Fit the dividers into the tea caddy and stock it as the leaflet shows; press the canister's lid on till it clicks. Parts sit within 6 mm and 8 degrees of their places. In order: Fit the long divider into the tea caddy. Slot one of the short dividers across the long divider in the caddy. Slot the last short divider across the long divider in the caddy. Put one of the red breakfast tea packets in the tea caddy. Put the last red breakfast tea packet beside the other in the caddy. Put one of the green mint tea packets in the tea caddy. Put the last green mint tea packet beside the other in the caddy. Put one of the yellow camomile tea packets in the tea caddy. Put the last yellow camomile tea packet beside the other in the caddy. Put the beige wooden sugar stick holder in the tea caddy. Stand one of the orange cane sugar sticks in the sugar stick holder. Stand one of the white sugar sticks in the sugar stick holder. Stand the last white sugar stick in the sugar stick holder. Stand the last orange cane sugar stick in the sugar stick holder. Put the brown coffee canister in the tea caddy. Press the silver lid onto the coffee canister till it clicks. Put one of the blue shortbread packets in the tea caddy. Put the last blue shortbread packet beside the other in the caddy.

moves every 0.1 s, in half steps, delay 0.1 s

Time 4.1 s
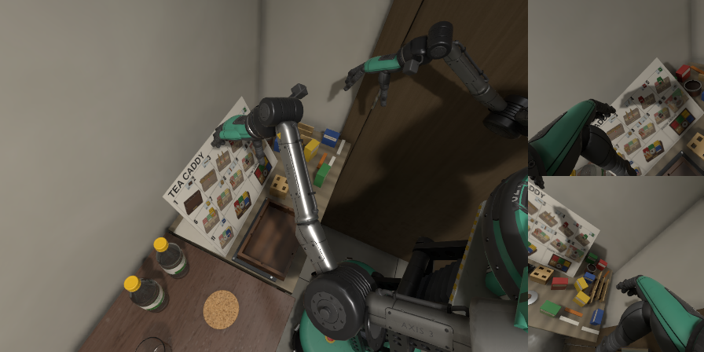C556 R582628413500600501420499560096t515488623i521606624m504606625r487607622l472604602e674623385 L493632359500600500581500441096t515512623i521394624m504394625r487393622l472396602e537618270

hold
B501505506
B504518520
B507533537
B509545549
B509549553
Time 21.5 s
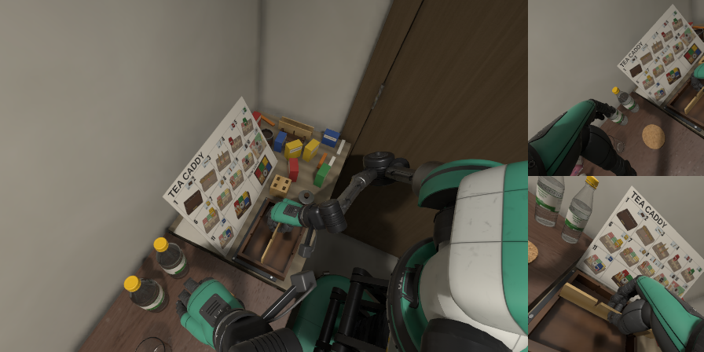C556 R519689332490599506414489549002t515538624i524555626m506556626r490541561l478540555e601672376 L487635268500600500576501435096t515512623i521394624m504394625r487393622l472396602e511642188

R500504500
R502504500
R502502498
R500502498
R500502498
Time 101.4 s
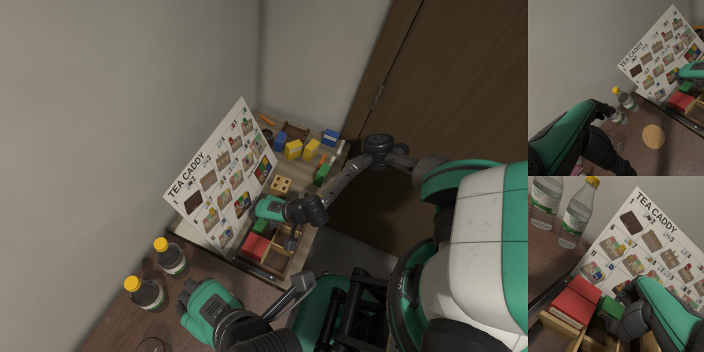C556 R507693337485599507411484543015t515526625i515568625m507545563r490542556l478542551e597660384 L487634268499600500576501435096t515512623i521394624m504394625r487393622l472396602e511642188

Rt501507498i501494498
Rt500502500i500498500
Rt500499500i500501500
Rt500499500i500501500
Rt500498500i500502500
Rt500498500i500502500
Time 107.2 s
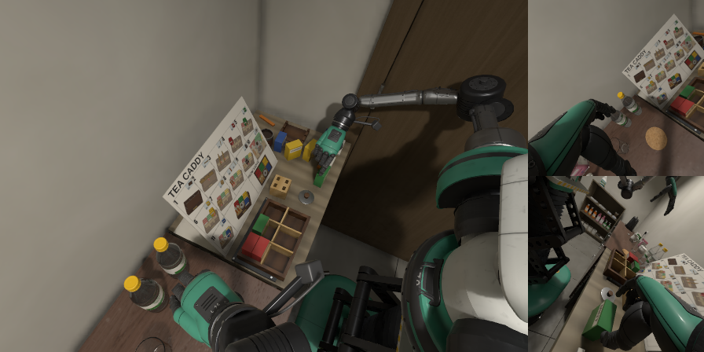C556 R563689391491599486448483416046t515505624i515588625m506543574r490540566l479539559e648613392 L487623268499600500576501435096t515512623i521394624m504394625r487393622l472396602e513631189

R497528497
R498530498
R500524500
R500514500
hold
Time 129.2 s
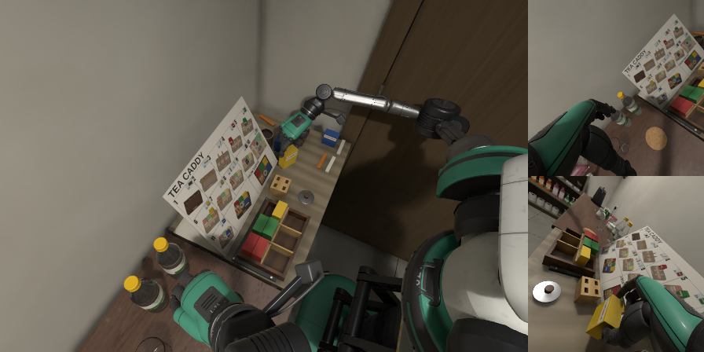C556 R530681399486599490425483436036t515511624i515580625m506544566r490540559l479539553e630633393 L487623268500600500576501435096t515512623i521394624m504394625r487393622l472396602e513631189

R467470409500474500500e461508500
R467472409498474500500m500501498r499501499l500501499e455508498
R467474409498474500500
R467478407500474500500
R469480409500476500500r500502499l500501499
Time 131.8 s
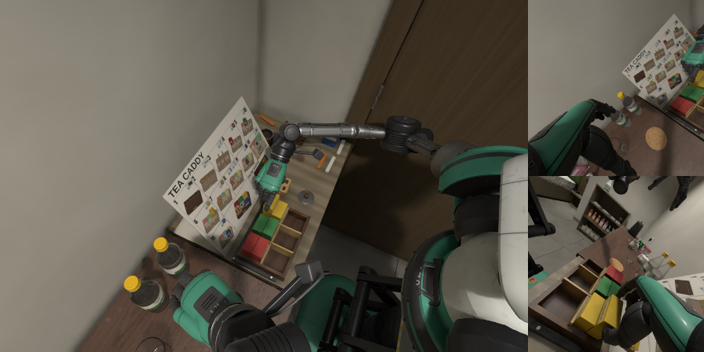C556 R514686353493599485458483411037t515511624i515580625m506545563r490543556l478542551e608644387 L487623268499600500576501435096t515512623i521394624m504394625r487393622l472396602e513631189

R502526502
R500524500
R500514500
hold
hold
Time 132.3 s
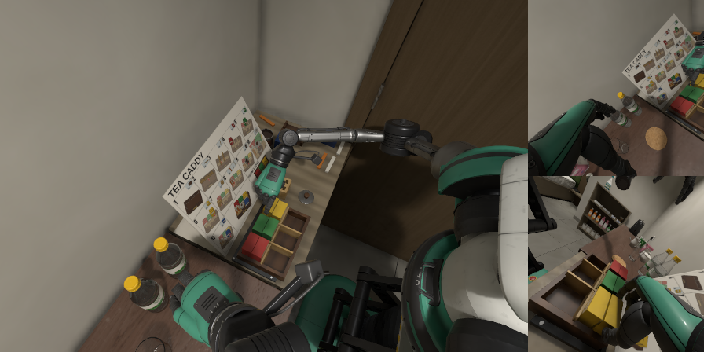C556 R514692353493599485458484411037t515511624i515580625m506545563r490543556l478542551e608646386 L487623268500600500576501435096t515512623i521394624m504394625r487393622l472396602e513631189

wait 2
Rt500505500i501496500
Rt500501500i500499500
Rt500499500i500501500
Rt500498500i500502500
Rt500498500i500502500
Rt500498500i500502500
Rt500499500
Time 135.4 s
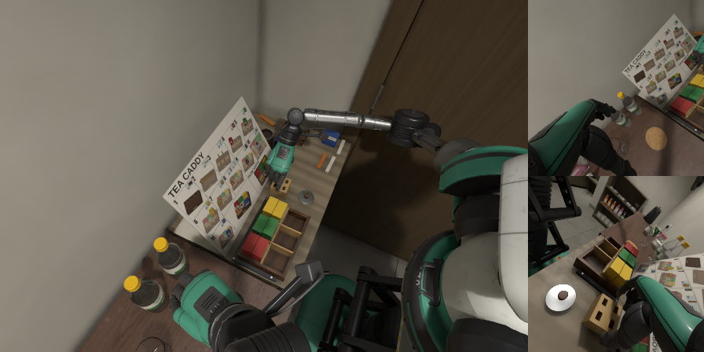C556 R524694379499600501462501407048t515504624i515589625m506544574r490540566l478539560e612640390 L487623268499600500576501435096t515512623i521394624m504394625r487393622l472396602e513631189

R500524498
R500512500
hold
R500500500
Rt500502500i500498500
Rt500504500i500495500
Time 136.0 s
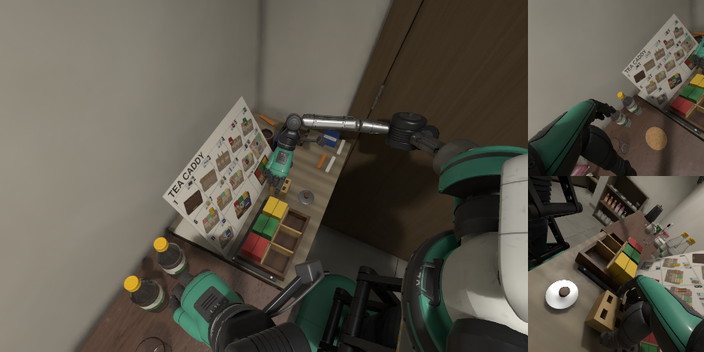C556 R524699379499600501462501407048t515504624i515589625m506544574r490540566l478539560e611642389 L487623268499600500576501435096t515512623i521394624m504394625r487393622l472396602e513631189

Rt500504500
Rt500504500i500495500
Rt500504500i500495500
Rt500504500i500495500
Rt500504500i500499500
Rt500502500i500497500
Rt501506500i501493500m500500498r500501498l501500499
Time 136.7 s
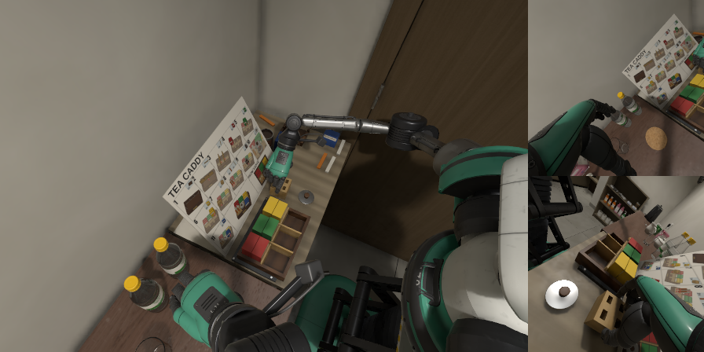C556 R524699379499600501462501407038t515510624i515582625m506544574r490540566l478539560e611642389 L487623268500600500576501435096t515512623i521394624m504394625r487393622l472396602e513631189

Rt501510499i501488499m500500497r500500497l501500497
R500496498t501511499m500500497
R501480494t500512499i501488499m500500497r500500497
R500458490500502500500t500513499i501488499m500500497r500500497l501500498
R498434481m500500497l501501498
R499416469m500500497r500500497l501501498
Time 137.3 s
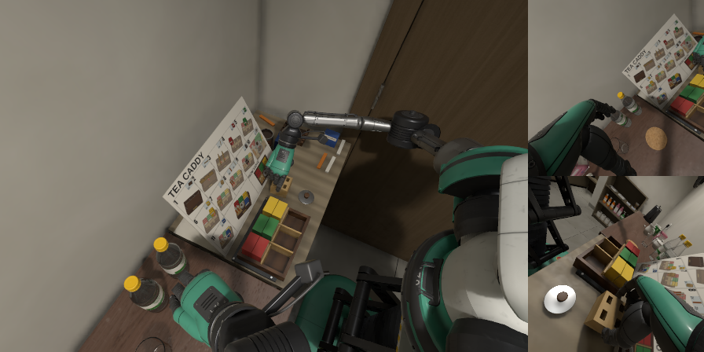C556 R524693377499600501461501408037t515511624i515581626m506544569r490540561l479539556e612641389 L487623268500600500576501435096t515512623i521394624m504394625r487393622l472396602e513631189

R498412453t501512499m500500497l500500498
R495418438500502500500
R495442417m500500497r500501497l500500498
R495468403498502500500e488498499
R494490394498502500500e482506496
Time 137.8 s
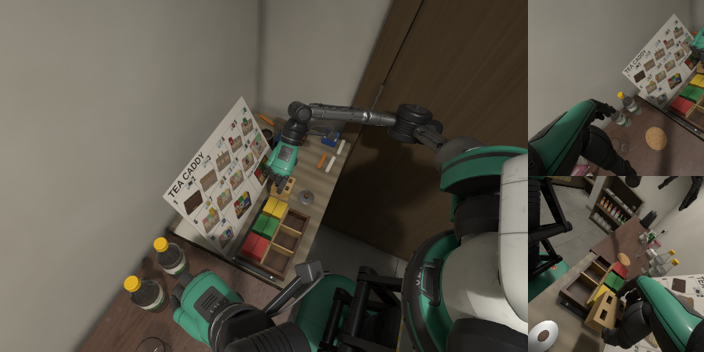C556 R523674360499600501460501408037t515511624i515581626m506544565r491540558l479540553e612637391 L487623268500600500576501435096t515512623i521394624m504394625r487393622l472396602e513631189

R495500392500504500500m500501498r499501499l500501499e477512491
R497504393
R499504391498502502500
R501506392498502502500r500502499l500501499
R500510396500504500500
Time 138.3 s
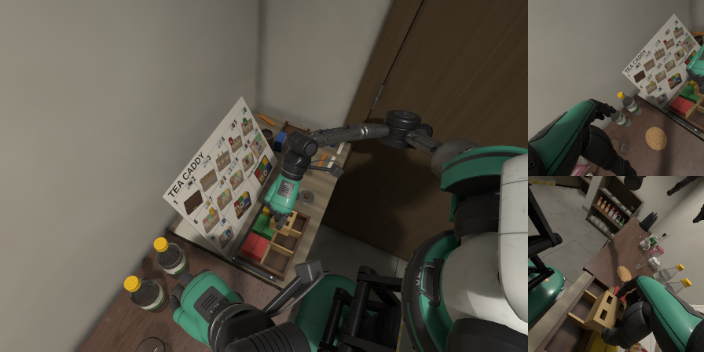C556 R522675331499600501458500409037t515511624i515581626m506545562r490542556l478541552e606640388 L487623268500600500576501435096t515512623i521394624m504394625r487393622l472396602e513631189

R492524414
R483538435
R484540462
R492530482
R497516493
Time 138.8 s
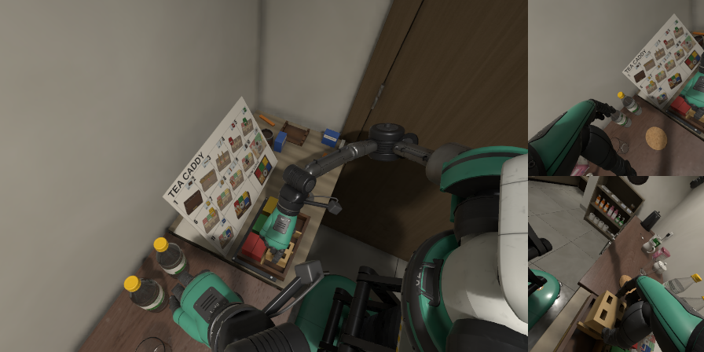C556 R520682314499600501457501410037t515511624i515581626m506545562r490543556l478542551e596647382 L487623268500600500576501435096t515512623i521394624m504394625r487393622l472396602e513631189

hold
hold
hold
hold
R498508500
R496518499498500500500
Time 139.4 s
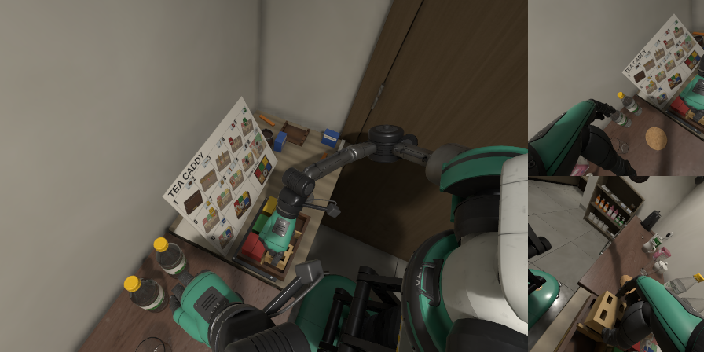C556 R519684313499600501456500410037t515511624i515581626m506545562r490543556l478542551e596648381 L487623268500600500576501435096t515512623i521394624m504394625r487393622l472396602e513631189

R498522500
R500522502
R502524500
R500524498
R500526500
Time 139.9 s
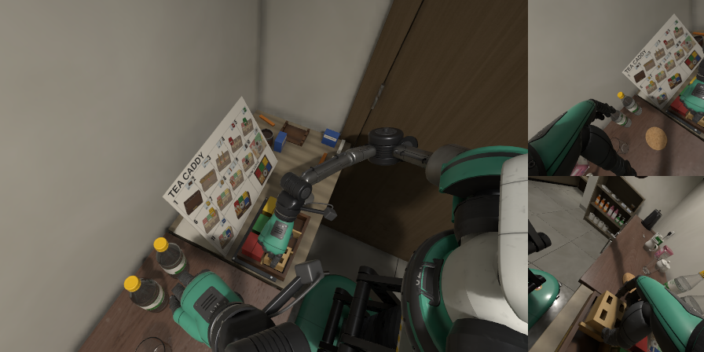C556 R519690313499600500457500410037t515511624i515581626m506545562r490543556l478542551e597650380 L487623268500600500576501435096t515512623i521394624m504394625r487393622l472396602e513631189

R500526500
R500516500
hold
hold
Rt501509499i501491499
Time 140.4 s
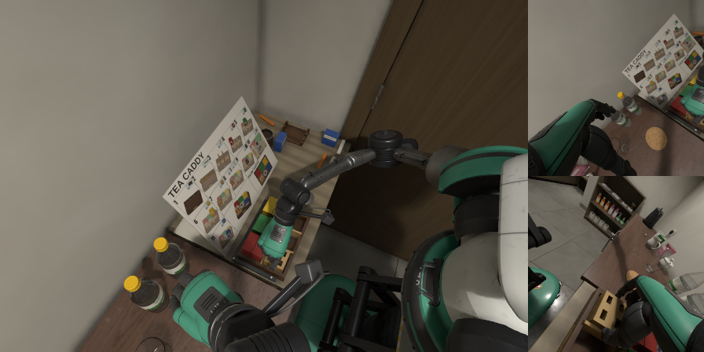C556 R518695313499600500457500410037t515511624i515581626m506545562r490543556l478542551e598651379 L487623268500600500576501435096t515512623i521394624m504394625r487393622l472396602e513631189

Rt500503500i500497500
Rt500499500i500501500
Rt500499500i500501500
Rt500498500i500502500
Rt500497500i500504500m500500501r500499501l500500501
Rm500499505r500498504l500498504
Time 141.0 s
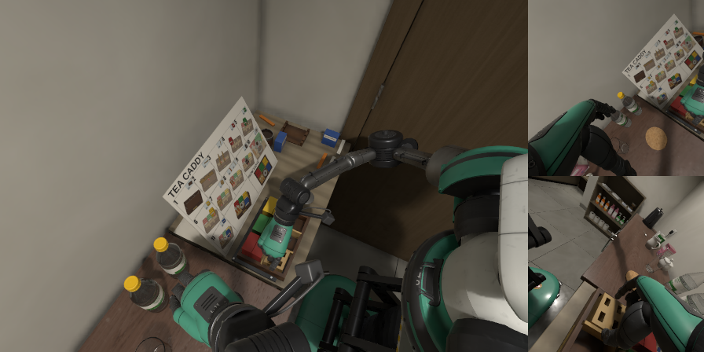C556 R518695313499600500457500410040t515509624i515582626m506545562r490543556l478542551e598651379 L487623268500600500576501435096t515512623i521394624m504394625r487393622l472396602e513631189

Ri500503500m500499508l500499503
R502498500t500504500i500497500m500499511r500498509l501498508
R503482507500504502500t500510500i500491500l501499506
R507464516502510502500t500512500i500489500m500500504e514480519
R514448532503520505500t500511500i500488500
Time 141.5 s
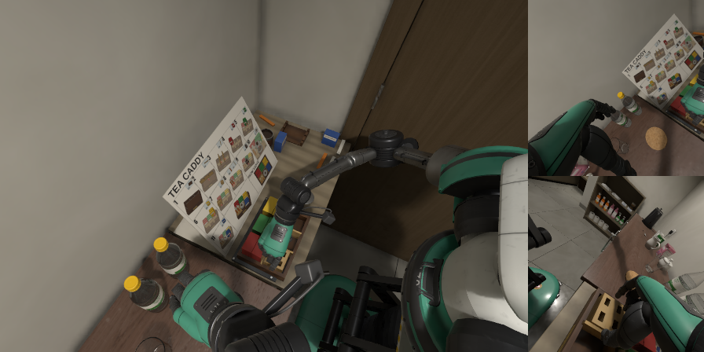C556 R519693313499600500455499410038t515510624i515583626m506543573r490540564l479539558e598651380 L487623268500600500576501435096t515512623i521394624m504394625r487393622l472396602e513631189

R518440547505528507500t500509500i500488500
R523450562506532510500t500508500i500492500
R527468573506534510500t500508500i500494500
R529486584507534508500t500501500i500495499
R528498590508534508500t501505499i501490498m500500498r500501498l500500498
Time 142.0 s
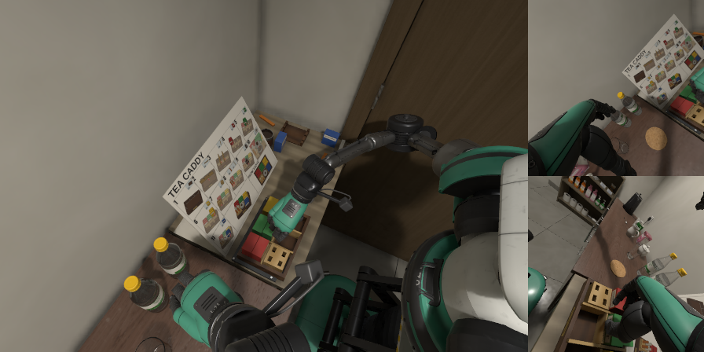C556 R524681327492600505434499425016t515525624i515567626m506544574r490540566l479539560e612642389 L487623268500600500576501435096t515512623i521394624m504394625r487393622l472396602e513631189

R527508594508534508500t500502500i500499500m499500500r499500500l501500500
R526514596509536506500t500504499i500498499m499500500r499500500l501500500
R528518596511536506500t500500501i499504501m500500501r500500501l500500501
R531520595511534506500
R533522593511534504500t500500501
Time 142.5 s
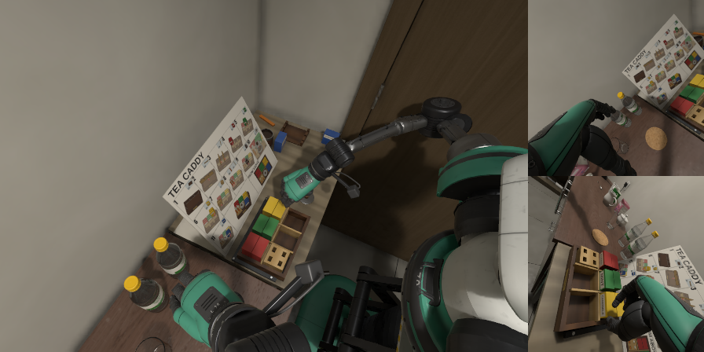C556 R530682350489598515415498447009t515529624i516562625m506544574r490540566l479539559e633630393 L487623268500600500576501435096t515512623i521394624m504394625r487393622l472396602e513631189

R535522594511536504500
R537524592511536504500
R540524590512534503500
R542526589512534501500
R544526587512536501500
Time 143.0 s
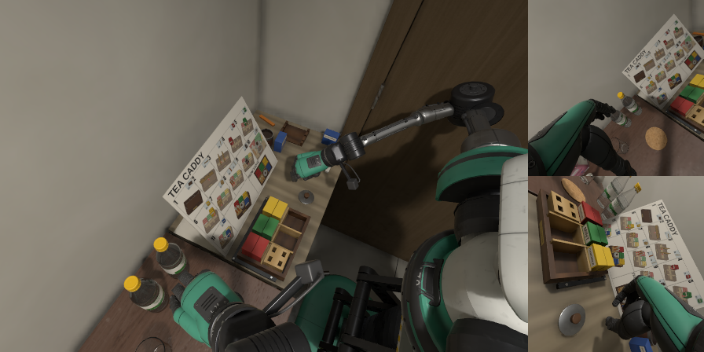C556 R541689379492595529402498480010t515529625i515564625m506544574r490540566l478539560e646617392 L487623268500600500576501435096t515512623i521394624m504394625r487393622l472396602e513631189

R545526584512536501500
R546528580512536501500
R546526571512534501500
R542524562513534499500
R537522545513536497500
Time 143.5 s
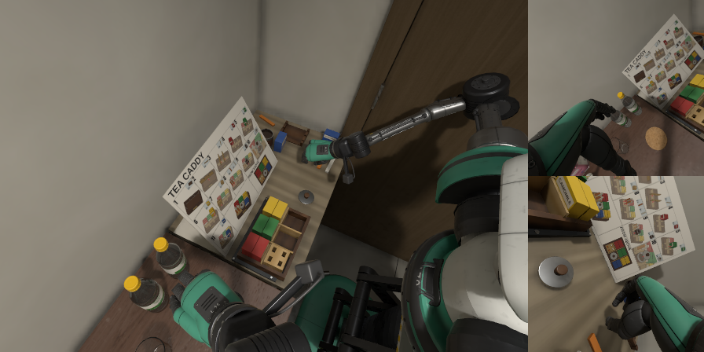C556 R553696401503592540401497513010t515529625i515564625m506544574r490540566l478539560e650611391 L487623268500600500576501435096t515512623i521394624m504394625r487393622l472396602e513631189

R533520528511536496500
R526516504511532496500
R517510485509526496500
R510512484507518497500
R504516491504510499500
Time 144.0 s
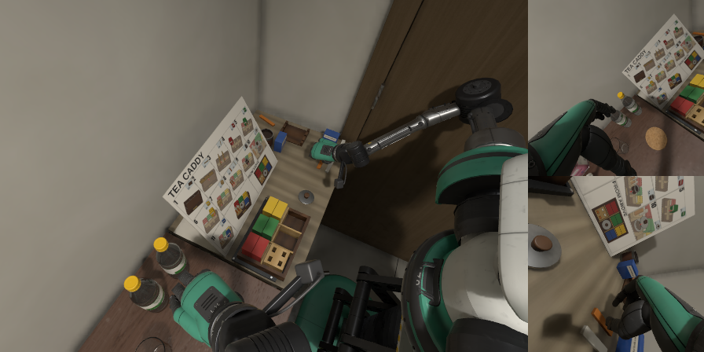C556 R562701407518587545409497541010t515529625i515564625m506544574r490540566l478539560e648616391 L487623268500600500576501435096t515512623i521394624m504394625r487393622l472396602e513631189

R501512496
hold
hold
hold
hold
R503512497
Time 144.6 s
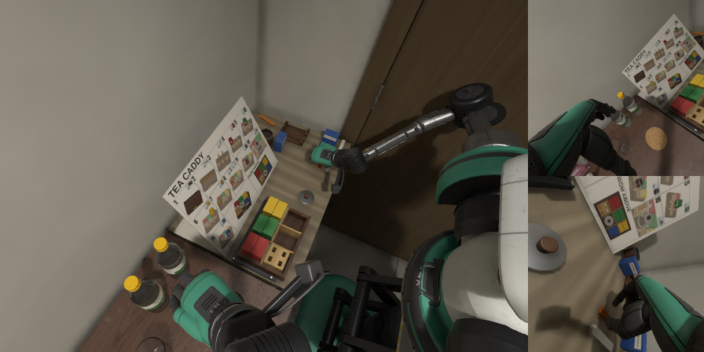C556 R562703406520586546411497545010t515529625i515564625m506544574r490540566l478539560e647620391 L487623268499600500576501435096t515512623i521394624m504394625r487393622l472396602e513631189

R503524495498502500500
R501528496
R500524500
hold
hold
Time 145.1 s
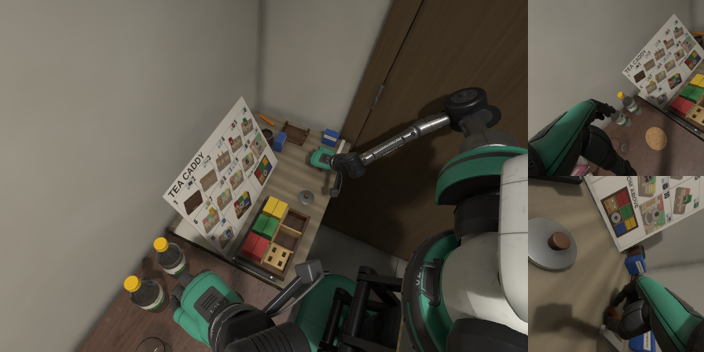C556 R563708405521587545411497546010t514529625i515564625m506544574r490540566l478539560e646623391 L487623268499600500576501435096t515512623i521394624m504394625r487393622l472396602e513631189

R502504500t501499500
Rt501507500i500495500
Rt501506500
Rt502506500i501494500
Rt502507500i501493500
Rt502507500i501493500
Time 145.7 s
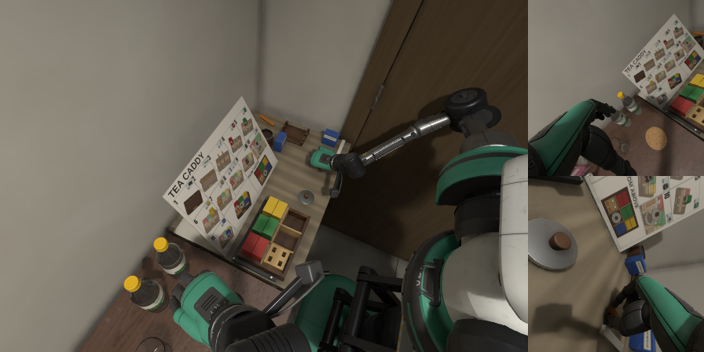C556 R563708405521587545411497546004t513534625i515561626m506544574r490540566l478539560e646623391 L487623268499600500576501435096t515512623i521394624m504394625r487393622l472396602e513631189

Rt502505498i501495498
Rt502509496i502491496m500500497r500500498l500500498
Rt502510496i502490496r500500497l501500497
Rt502511497i502489497m500500497
R502502498m500500497r500500497l501501497
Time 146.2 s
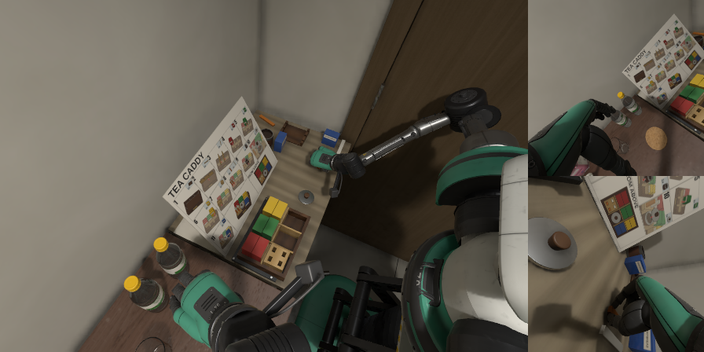C556 R563708405521587546411497546001t514536624i516560626m506544572r490540564l478539558e646623391 L487623268500600500576501435096t515512623i521394624m504394625r487393622l472396602e513631189

Rm500500497r500500497
R502500500
Rm500500497r500500497l500500498
R500500500
R500492500498496500500t501509497m500500497r500501497l500500498
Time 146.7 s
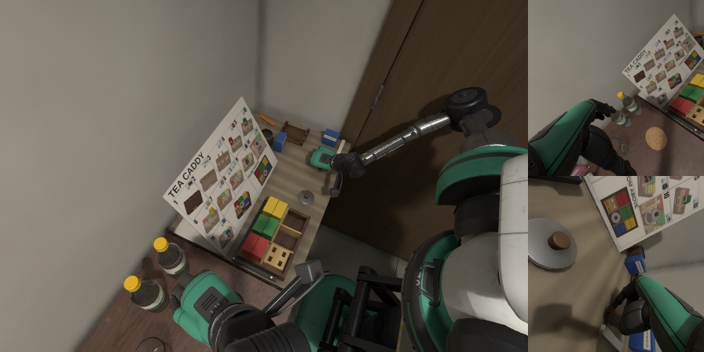C556 R563708405521587545411497546001t514536625i516560626m506544568r490540560l479540554e646623391 L487623268500600500576501435096t515512623i521394624m504394625r487393622l472396602e513631189

R502480502494492501500t501508498i501490497m500500497l500501498
R500470500489488506500t501505499i501493498l500501499
R498468491482482508500m500500501r500501501l500500501
R494466480477476509500i501494498
R487466466476472509500t501507498m500500503r500500502
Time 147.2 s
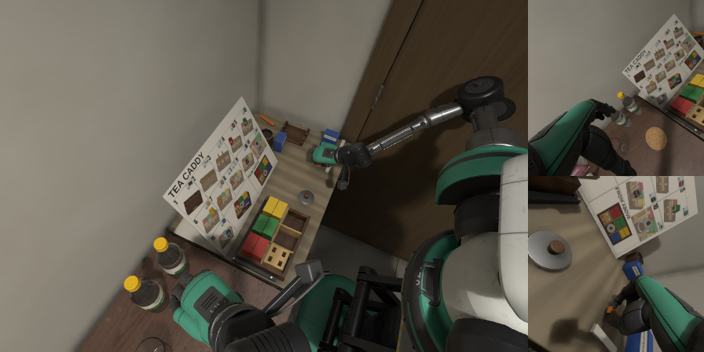C556 R562703404513592538407498536002t514534625i516559626m507544565r490542558l478541553e649614391 L487623268500600500576501435096t515512623i521394624m504394625r487393622l472396602e513631189

R483468455474472509500e519462490
R483472447472472506500l501500501
R483472445472472504500i500493498
R482474441473472502500t501508498i501492498
R478474440473472502500t501509497i501491497m500500499l500500499
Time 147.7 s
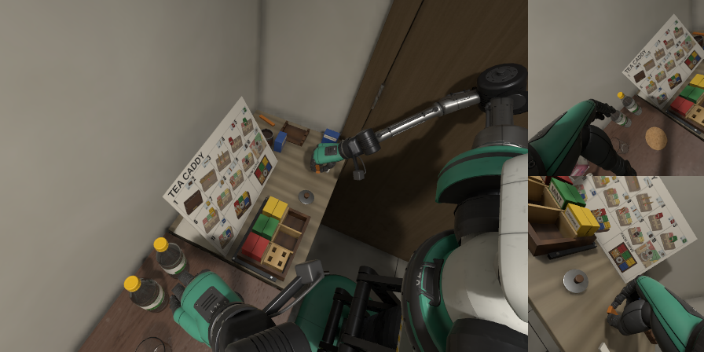C556 R558695391500598519401498513002t514535625i516560626m507544568r490541560l479540554e653603389 L487623268500600500576501435096t515512623i521394624m504394625r487393622l472396602e513631189

R476474440471472500500t501510497m500500498r499501499
R476474440472472498500i501490497m500500497r499501498l500501498
R475474437472472498500t502511497r500501498
R475474435472472496500i502490497m500501498r500501498l500501498
R474476433470472496500t501509497i501491497r500501498
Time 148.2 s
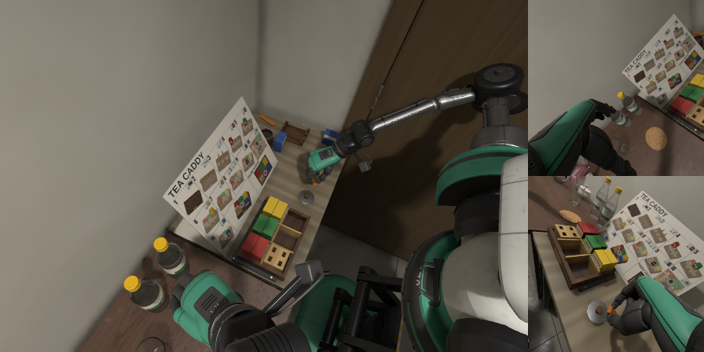C556 R551688372500600491401498485002t514535625i516559626m507544565r490542558l478541552e651604390 L487623268499600500576501435096t515512623i521394624m504394625r487393622l472396602e513631189

R469476434471472494500t501506498i501493498r500500499
R467476434473472492500i501494498m500499502r500499501l501499502
R467476434473470490500m500499503r500499503
R468478432473470490500
R466478431476472489500
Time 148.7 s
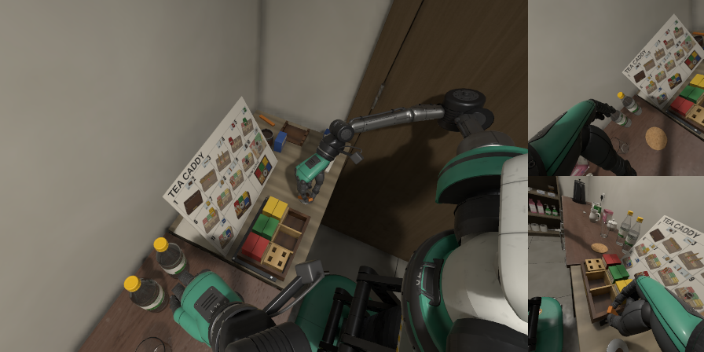C556 R543681353513594468409498459002t514535625i516559626m507544566r490542559l479541553e642624392 L487623268499600500576501435096t515512623i521394624m504394625r487393622l472396602e513631189

R464478431476474487500
R462480430477472485500
R462482430477472485500
R462482430479472483500e401540474
R461484432479474483500
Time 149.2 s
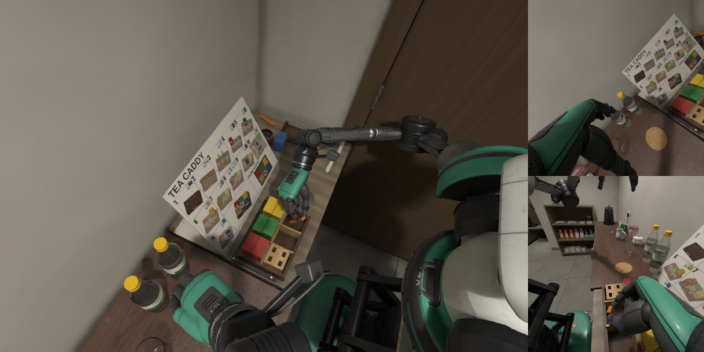C556 R535676336532583455421498439002t514535625i516560626m507544567r490542559l479541554e619645388 L487623268499600500576501435096t515512623i521394624m504394625r487393622l472396602e513631189

R461486434481474482500m500500501r500500501l500500501
R463490437482472480500
R462494441484472480500
R463498445484472480500t501508498i501492498
R467504452486474481500t501509498m500500499r500500499l500500499
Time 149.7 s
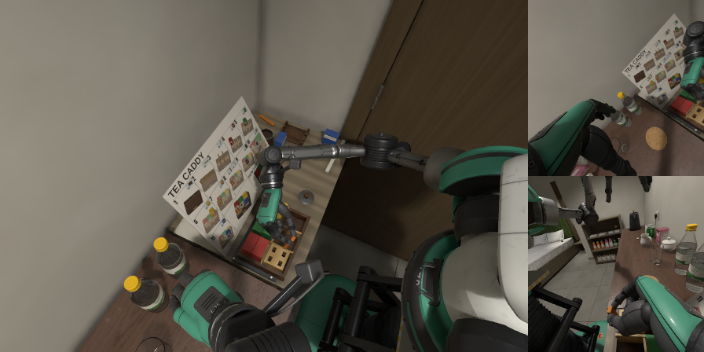C556 R526672318558567454439499421002t514535625i516560626m507544568r490542560l478541555e592651377 L487623268499600500576501435096t515512623i521394624m504394625r487393622l472396602e513631189

R472510461488478481500i501491497m500500498r500500498
R477512473491482484500t501510497i501490497m500500497r500501497l500501498
R485516483494488489500t501511497i501489497l500501498
R494514490497494495500m500501498r500501498
Rt501508498i501492498
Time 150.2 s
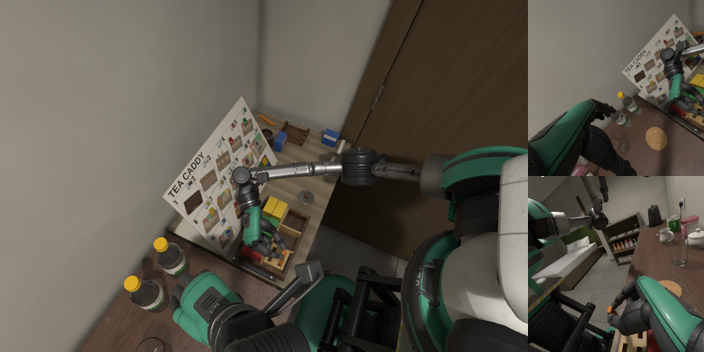C556 R519675309577550461456499410002t514535625i516559626m507544565r490543558l478541552e574651362 L487623268499600500576501435096t515512623i521394624m504394625r487393622l472396602e513631189

Rt501506498i501494498m500500501r500499501l501499501
Rm500499502
Rm500499503r500499502l501499502
Rr500500502
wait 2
R500502500502502498500
